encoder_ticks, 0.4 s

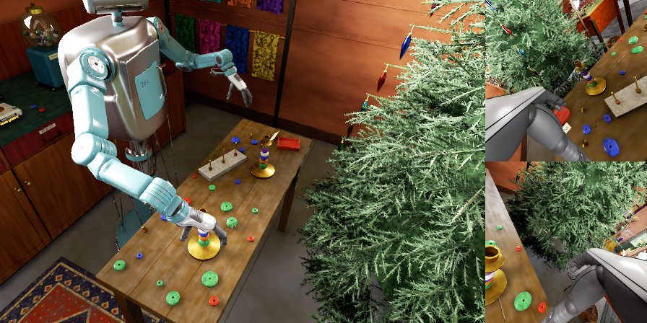R joints 40 53 -12 54 69 -65 -35, 521 -563 253, 0 0 -100, 98 18 0, 96, tips 15 -12 123, 21 106 124, 4 106 125. L joints 14 44 -12 118 44 -76 10, 437 283 253, 0 0 -100, -94 33 0, 96, tips 15 12 123, 21 -106 124, 4 -106 125. Torso joints 486. Base. Camera 704 -1074 1010, -12 76 -64, 98 21 6
2504,2648,1907,2666,2830,1308,1650,96,15,-12,123,21,106,124,4,106,125,2205,2547,1910,3393,2544,1178,2162,96,15,12,123,21,-106,124,4,-106,125,486,0,0,2048

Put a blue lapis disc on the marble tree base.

2492,2645,1936,2683,2818,1300,1651,96,15,-12,123,21,106,124,4,106,125,2205,2569,1902,3407,2549,1193,2181,96,15,12,123,21,-106,124,4,-106,125,442,0,0,2048
